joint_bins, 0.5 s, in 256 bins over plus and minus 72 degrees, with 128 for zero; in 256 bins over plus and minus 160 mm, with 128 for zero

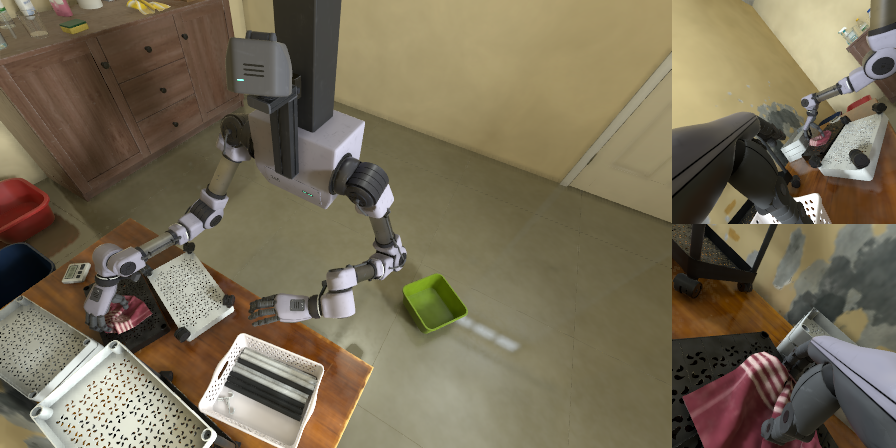R joints 24 14 79 23 -65 -15, 616 -350 391, 4 1 -100, 98 20 4, 66, tips 15 7 125, 24 87 125, 5 88 125, -14 88 122, -37 87 110. L joints -15 21 141 68 -60 -37, 383 124 545, 33 -52 -79, -42 67 -61, 96, tips 15 12 123, 26 -105 124, 5 -106 125, -16 -106 122, -40 -102 103. Torso joints 25. Base. Camera 654 429 1426, -59 -27 -76, -50 86 8

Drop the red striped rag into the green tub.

128 128 126 128 130 127 131 128 128 128 128 125 128 128 124 128 128 124 128 129 124 128 128 128 128 128 128 128 255 128 128 128 128 128 128 128 128 128 128 128 128 128 128 128 128 128 128 128
